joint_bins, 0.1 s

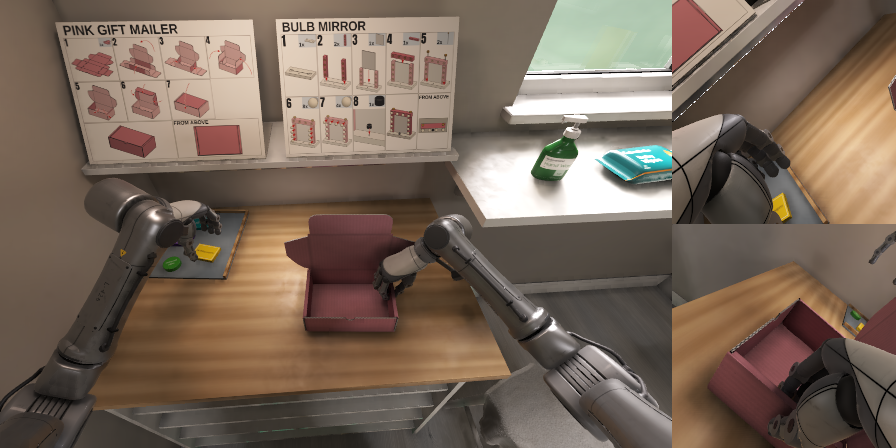R joints 29 28 -30 96 71 -84 -57, 564 -131 814, 0 0 -100, -15 99 0, 4, tips 18 46 134, 25 67 134, 6 65 134, -11 63 130. L joints 16 33 -6 123 31 -93 18, 587 333 969, 0 0 -100, -98 17 0, 69, tips 12 -8 134, 25 -93 135, 7 -94 136, -11 -94 131. Torso joints 790. Base. Head 2 45. Camera 137 4 1492, 71 3 -71, 4 -100 0

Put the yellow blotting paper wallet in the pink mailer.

128 128 128 128 128 128 128 0 130 121 130 128 132 129 128 130 129 128 130 128 128 128 128 128 128 128 128 170 128 128 128 128 128 128 128 128 128 128 128 128 128 128 128 128 128 128
